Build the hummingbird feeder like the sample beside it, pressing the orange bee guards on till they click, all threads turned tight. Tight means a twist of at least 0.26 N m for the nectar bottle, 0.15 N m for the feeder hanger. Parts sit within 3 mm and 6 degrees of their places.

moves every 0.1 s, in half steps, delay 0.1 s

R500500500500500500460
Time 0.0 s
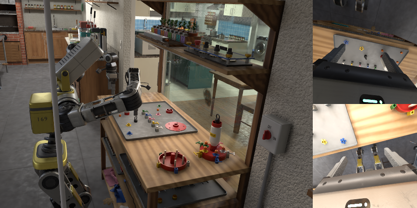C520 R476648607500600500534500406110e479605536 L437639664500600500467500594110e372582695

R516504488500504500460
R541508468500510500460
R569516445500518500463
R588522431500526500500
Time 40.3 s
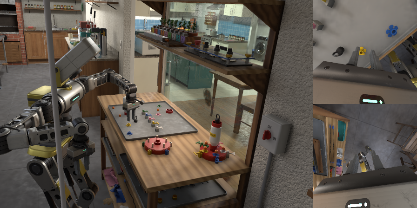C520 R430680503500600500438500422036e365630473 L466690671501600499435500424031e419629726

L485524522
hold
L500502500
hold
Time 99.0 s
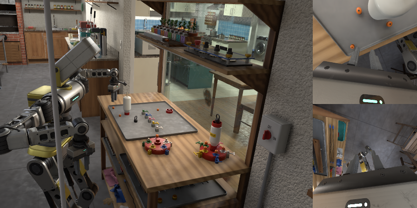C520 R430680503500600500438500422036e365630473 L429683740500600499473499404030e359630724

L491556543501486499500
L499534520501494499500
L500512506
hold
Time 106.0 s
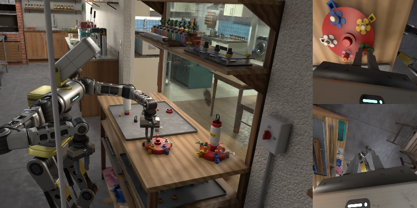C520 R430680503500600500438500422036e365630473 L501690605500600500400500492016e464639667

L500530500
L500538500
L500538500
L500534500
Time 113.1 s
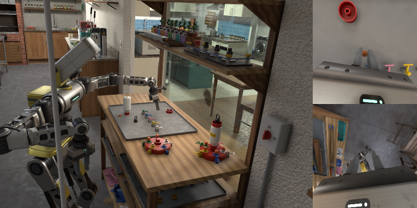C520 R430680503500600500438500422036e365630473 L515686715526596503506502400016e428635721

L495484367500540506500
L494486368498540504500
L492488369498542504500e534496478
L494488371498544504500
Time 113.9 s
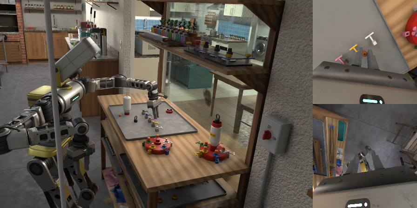C520 R430680503500600500438500422036e365630473 L511681659518597487445499416016e444636709

L494494368496542498500
L492494369496542498500
L492496372494540497500
L494496371494538497500e543498429
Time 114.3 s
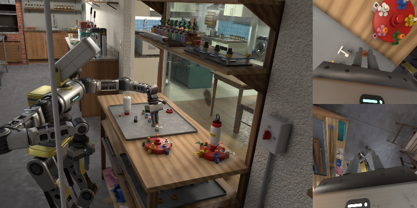C520 R430680503500600500438500422036e365630473 L510680631514597479422498437016e454637696

L494498371496534496500
L494500371496532496500
L492504372496528496500
L493508379496524496500
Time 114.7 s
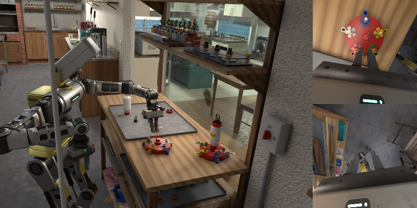C520 R430680503500600500438500422036e365630473 L508680603511596474409499458016e462637677

L496518406497518497500
L497526438497510497500
L499518472497504500500
L499506493
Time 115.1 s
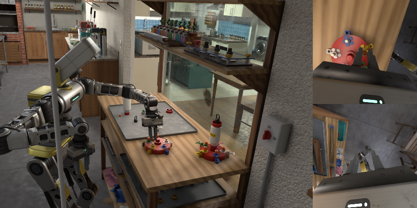C520 R430680503500600500438500422036e365630473 L507684588510595471406500466016e464638667

L500500500500500500500
hold
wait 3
L501502501
L501506501
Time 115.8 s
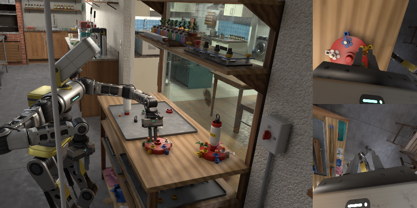C520 R430680503500600500438500422036e365630473 L507684588510595471406500466016e464639666

L500512500
L500512500
L500512500
L500512500
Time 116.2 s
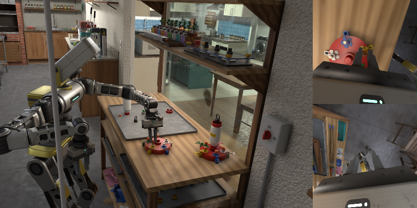C520 R430680503500600500438500422036e365630473 L507686588510595471406500466016e464640666

L500512500
L500512500
L500510500
hold
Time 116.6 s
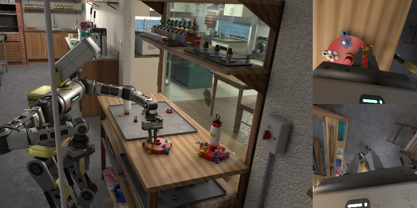C520 R430680503500600500438500422036e365630473 L507689588510595471406500466016e464641666

hold
L500510500
L499520501
L499530501
L499538501
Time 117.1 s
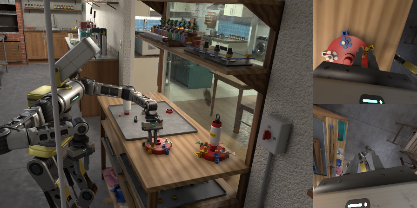C520 R430680503500600500438500422036e365630473 L507689588511595471406500466016e464641666

L500538500501500501500
L499534501
L499518501
L499504501
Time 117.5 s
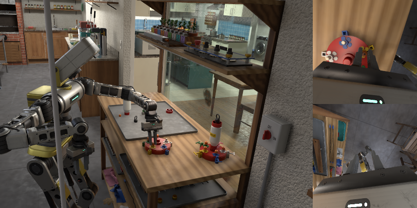C520 R430680503500600500438500422036e365630473 L507689588512595470406501466016e464642667

L500500500
hold
L500498500
hold
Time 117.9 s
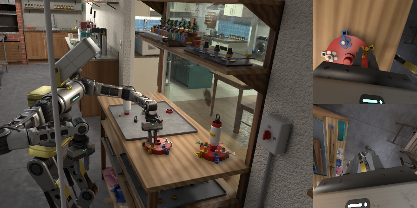C520 R430680503500600500438500422036e365630473 L507689588511595471406500466016e464641666

hold
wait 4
L500498500500500500511
hold
hold
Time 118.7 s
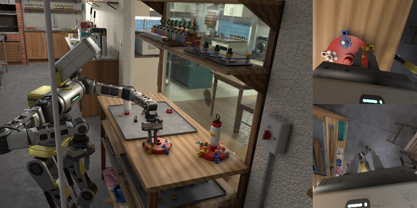C520 R430680503500600500438500422036e365630473 L507689588511595471406500466027e464641666

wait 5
L500502500
hold
hold
hold
L494470511501502499500
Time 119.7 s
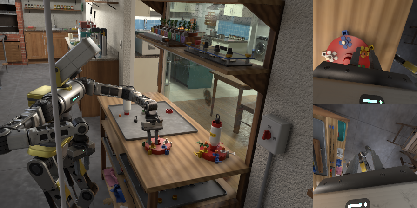C520 R430680503500600500438500422036e365630473 L507689588511595471406500466027e464641666

L486442526504506499500
L469438564509510495500
L451456598513516494503
L442474617515522492500
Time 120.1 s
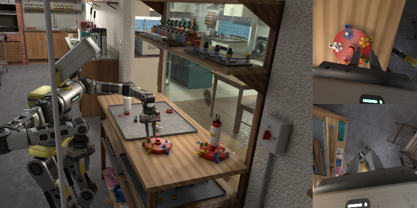C520 R430680503500600500438500422036e365630473 L502679598512596475404504471027e463637673

L440486622516526494500
L439494623519528494500
L439498623522530494500
L437502624523532493500
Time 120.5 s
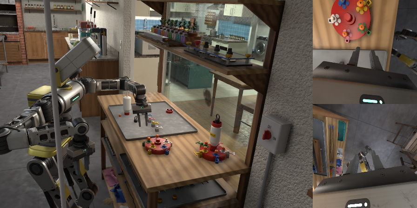C520 R430680503500600500438500422036e365630473 L488676627514598485401513494030e451633700

L437506624524532494500
L437510624524534497500
L439512626524534497500
L439512626524534497500
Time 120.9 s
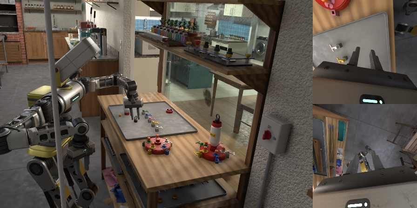C520 R430680503500600500438500422036e365630473 L475678653517599499404517520030e433632718

L437514624524534500500
L439516623525532501500
L440518622524530503500
L439520620521528502500
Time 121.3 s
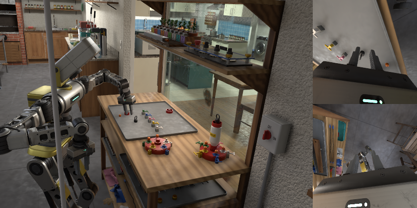C520 R430680503500600500438500422036e365630473 L462681680519598512412512545030e407629730

L439522620521526502500e359482514
L440528619518524502500
L444532610515522502500
L455538587511516503500
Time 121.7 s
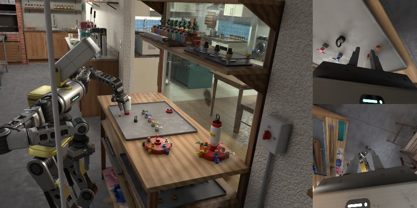C520 R430680503500600500438500422036e365630473 L450687705521596521421504561030e377624730

L470538557508508503500
L486526529
hold
hold
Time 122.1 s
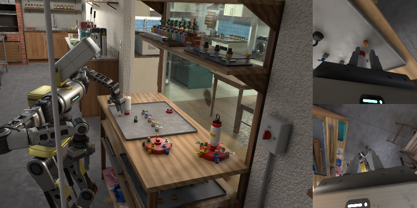C520 R430680503500600500438500422036e365630473 L446692712520595523423500564030e371622728

L501500499500502500500
hold
L500500500
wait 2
L500524497e506508503
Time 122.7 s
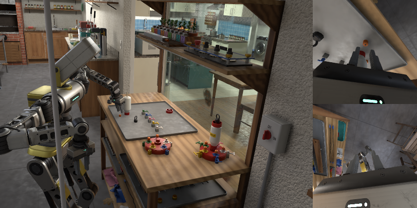C520 R430680503500600500438500422036e365630473 L446692712520595523424500565030e371622728

L500546497
L501540499
L500520500
hold
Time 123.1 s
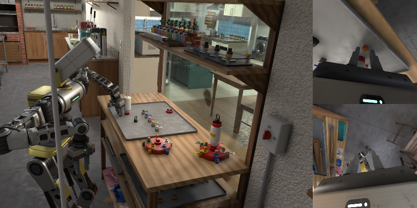C520 R430680503500600500438500422036e365630473 L446699712520595523424500565030e374623729

hold
L500500500
L500500500500498500478
hold
hold
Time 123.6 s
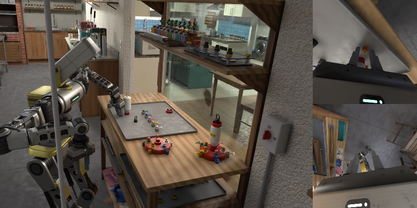C520 R430680503500600500438500422036e365630473 L446700712520595523423500564016e374623729

hold
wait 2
L509476486500502500500
L520452468
L540448440500504500500
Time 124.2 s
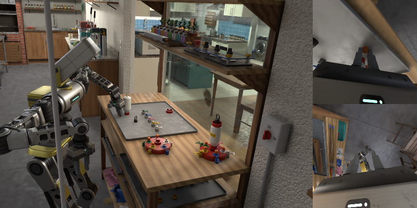C520 R430680503500600500438500422036e365630473 L447696710520595523424501565016e376623730

L557458414500504500500
L567466399500506500500
L570472396500506500500
L570478396500506500500
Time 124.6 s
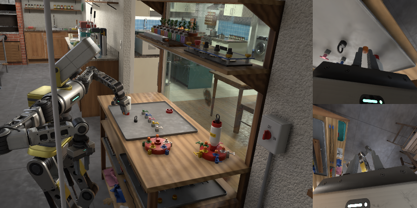C520 R430680503500600500438500422036e365630473 L459687692521595523426500568016e402629731

L569482394500506500500e648518461
L569484394500508500500
L569484394500508500500
L568488393499508499500
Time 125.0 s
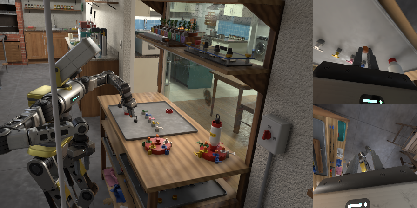C520 R430680503500600500438500422036e365630473 L474683669522595522429500571016e432632719

L570490393499510499500
L570490393499510499500
L570490393499510499500
L569492394499508499500
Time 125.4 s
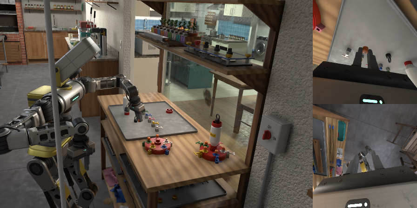C520 R430680503500600500438500422036e365630473 L489681646523595520434500575016e452633700

L569494394499508499500
L570494393499508499500
L570496393500508497500
L570498393500508497500
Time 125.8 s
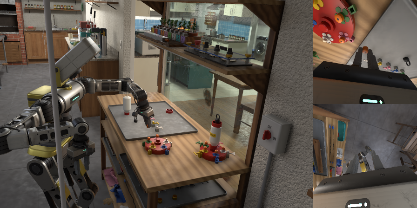C520 R430680503500600500438500422036e365630473 L503679624524595519438500578016e463632676

L570500396499508499500
L569504400499508499500
L566508406
L552516423500504497500
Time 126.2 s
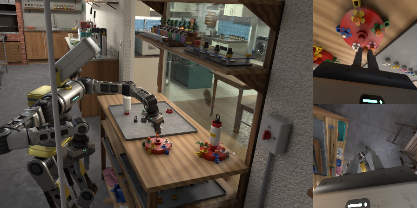C520 R430680503500600500438500422036e365630473 L516680604525595518441500581016e465631656

L537524448
L521522476
hold
L504502502
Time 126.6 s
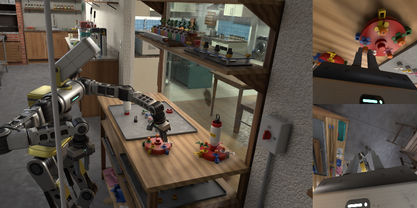C520 R430680503500600500438500422036e365630473 L524684592526595518443500582016e463632637

L501500501500502500500
hold
hold
hold
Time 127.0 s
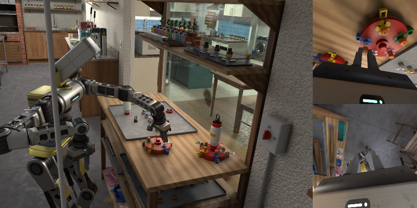C520 R430680503500600500438500422036e365630473 L524684592526595517443501582016e463632637

L500502500
L500506500
L500512500
L500512500
L500512500
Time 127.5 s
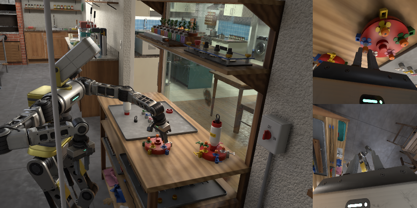C520 R430680503500600500438500422036e365630473 L524686592526595517443501582016e463633637

L500512500
L500512500
L500512500
L500510500
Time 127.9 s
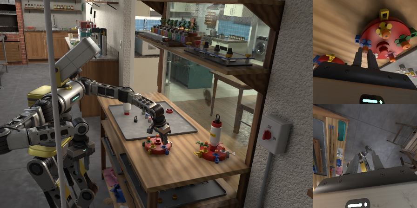C520 R430680503500600500438500422036e365630473 L524688592526595517443501582016e463634637

L500506500
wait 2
L500512500
L500520500
L500530500
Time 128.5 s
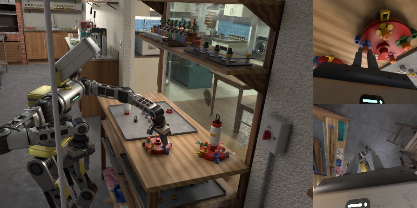C520 R430680503500600500438500422036e365630473 L524689592527595517443501582016e462635637

L500538500
L500538500
L500536500
L500518500
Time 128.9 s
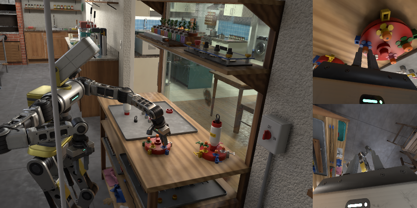C520 R430680503500600500438500422036e365630473 L524689592528594517443501582016e462635637

L500502500
L500498500
hold
hold
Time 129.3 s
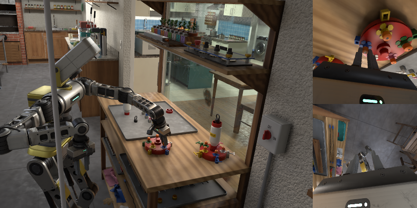C520 R430680503500600500438500422036e365630473 L524689592526595517443501582016e462635637

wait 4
L500498500
hold
hold
L500498500500500500511
hold
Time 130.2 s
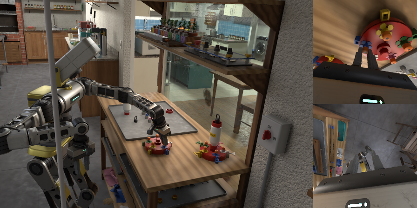C520 R430680503500600500438500422036e365630473 L524689592526595517443501582021e462635637

hold
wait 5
L499502499
hold
hold
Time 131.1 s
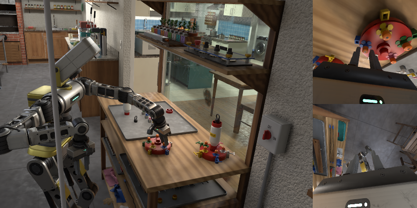C520 R430680503500600500438500422036e365630473 L524689592526595517443501582027e462635637

hold
L500466503499500501500
L495430510496496501500
L486408535492492500500
